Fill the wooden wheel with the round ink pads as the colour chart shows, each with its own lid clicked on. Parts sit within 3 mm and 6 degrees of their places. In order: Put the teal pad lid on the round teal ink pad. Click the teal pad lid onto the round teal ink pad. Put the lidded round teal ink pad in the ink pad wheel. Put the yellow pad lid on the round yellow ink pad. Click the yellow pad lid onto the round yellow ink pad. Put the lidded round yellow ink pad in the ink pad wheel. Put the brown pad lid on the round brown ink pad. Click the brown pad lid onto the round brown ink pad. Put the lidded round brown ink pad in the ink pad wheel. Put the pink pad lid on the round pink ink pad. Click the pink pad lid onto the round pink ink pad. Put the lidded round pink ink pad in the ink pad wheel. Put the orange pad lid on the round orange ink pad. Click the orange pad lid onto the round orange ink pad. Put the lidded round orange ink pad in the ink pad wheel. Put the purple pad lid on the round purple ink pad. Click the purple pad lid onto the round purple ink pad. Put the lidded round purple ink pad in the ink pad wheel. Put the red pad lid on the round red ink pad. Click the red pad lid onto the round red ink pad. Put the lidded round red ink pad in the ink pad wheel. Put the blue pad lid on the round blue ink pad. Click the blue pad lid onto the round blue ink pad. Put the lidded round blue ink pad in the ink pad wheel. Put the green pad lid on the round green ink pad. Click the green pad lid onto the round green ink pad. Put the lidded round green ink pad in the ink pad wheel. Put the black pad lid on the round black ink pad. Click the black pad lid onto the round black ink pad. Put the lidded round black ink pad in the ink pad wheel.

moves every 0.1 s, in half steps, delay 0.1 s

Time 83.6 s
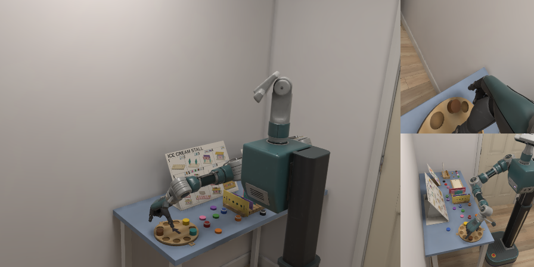C516 R465706613505599514409499541065t515491624i515597626m506543574r490540566l478540559e553654645

R552508544496510502500t500512499i500494498e552508538
R569510558495514503500t500511493i500493490e571510546
R581514568495516503500t500512486i500489483e588510550
R588514573495516503500t501511484i501490484e597506549
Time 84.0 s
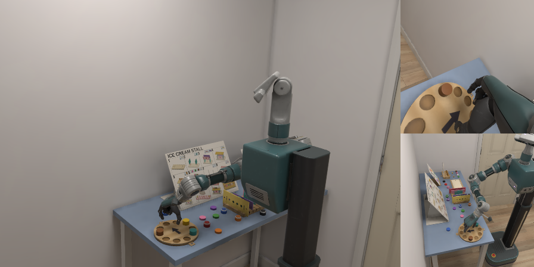C516 R478708625504599510413499549038t515509618i515582617m506543574r490540566l478540559e568655656

R588514573495516503500t501507491i500498494e599502544
R586514572495518503500t500503497i500499499e600498539
R583514572495518503500t500500499i500499499
R583516569495516503500i500500499
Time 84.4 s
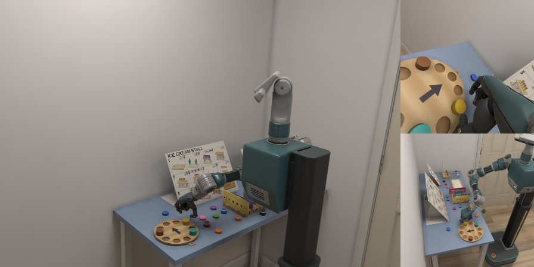C516 R494711639502600506419498558030t516516609i516578609m506543574r490540566l478540559e584656662

R580518567495516503500t500503499i500497499m500500499r500500499l501500499
R569518558495514503500t500501499i500499499m500500501r500500501l500499501e582488514
R554518545496512502500t500501500m500500501e563486508
R537516531499508502500t500501499i500499499l500500501
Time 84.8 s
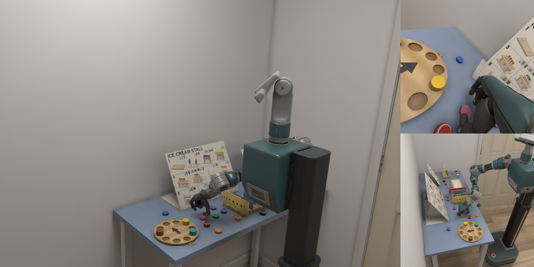C516 R509715652500600502425499566027t516517607i516576608m506543574r490540566l479539559e603654666

R523514516499506502500i500499500
R510510506
hold
hold
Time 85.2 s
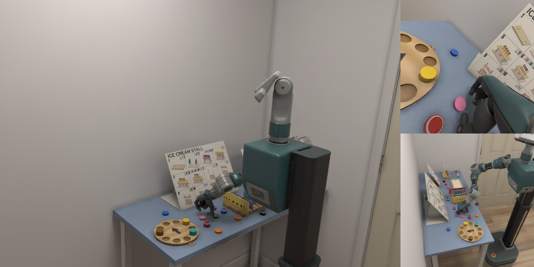C516 R513717656499600500427499569026t516519606i516575608m506543575r490540566l479539560e610653667

R500500497
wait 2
R495512496
R492524494
R492532494
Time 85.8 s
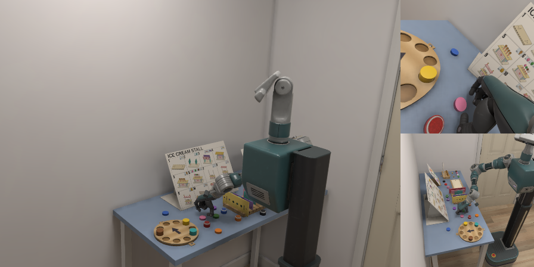C516 R512720655499600500427499569026t516519606i516575608m506543575r490540567l479539560e609655666

R494530495
R498524496
R500518497t500502500i500497500
R500510497t501508500i501492500
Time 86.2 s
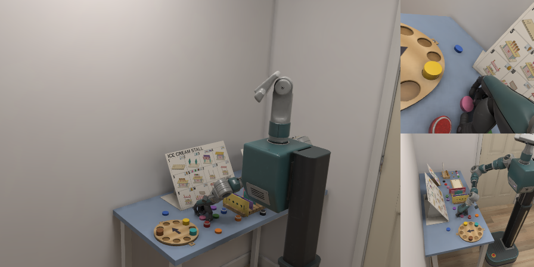C516 R512724655499600500427499569026t516519606i516575608m506543575r490540567l479539560e608657665

R500506497t501511500i501488500
Ri501489501
Rt500501500i500501500
Rt500499498i500498498m500500498r500500498l500500499
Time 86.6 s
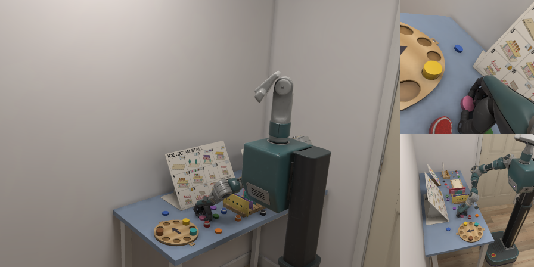C516 R511725655499600501427499569016t517524607i517568608m506543575r490540567l479539560e608657664

R503504497t500502498i501495497m500500497r500500497l501500497
R503490497t500503499i501493498m500500497
R503472497500502500500t500505499i501492498m500500497r500500497l501500497e501484511
R504448501500508500500t500507498i501491498m500500497r500500497
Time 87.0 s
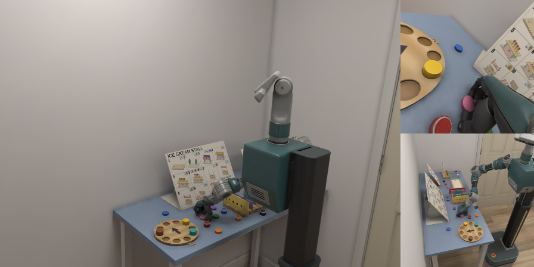C516 R512724655499600500427499569016t517524606i517567607m506543572r490540564l479539557e608657664

R511430509501516498500t501507498m500500497l500500498
R525414523501524498500m500500497r500500497l500500498
R542408537500528500500
R557416553500530500500t500507497m500500497r500500497l500501498e550454518
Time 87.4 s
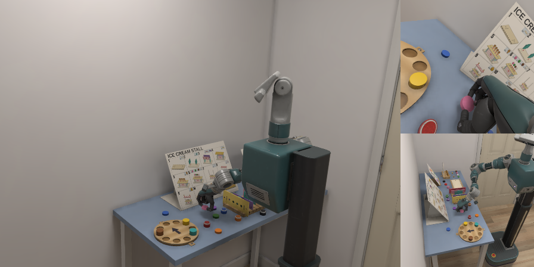C516 R517707660499600501439499579016t517524607i517567608m506544567r491540560l479539554e612651668

R568430562500530500500e560450516
R576446571501530498500i502491496m500500497r499501498l500501498
R579458574501530498500
R582470576501530498500
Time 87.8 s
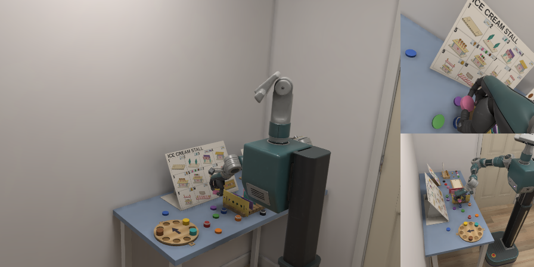C516 R532695674499600501457499590016t517525607i518567608m506544564r490541557l479541552e625642670

R584480578500530500500m500501499r500501499l500501499
R585486579500530500500e570460488
R584490580501530498500e563460487
R584494580501530498500m500501499r500502499
